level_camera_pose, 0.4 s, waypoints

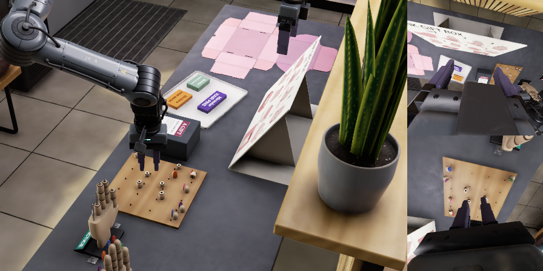R -113 1030 1137, 0 100 1, -100 0 -4, 27. L 253 787 1385, 0 100 0, -35 0 -94, 94. Base. Camera 1163, 2 63 77, 100 -3 0
R472758534500600501400500496027 L563697596500600500465500406094 B500500500

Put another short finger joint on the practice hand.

R479774545500600500401500483027
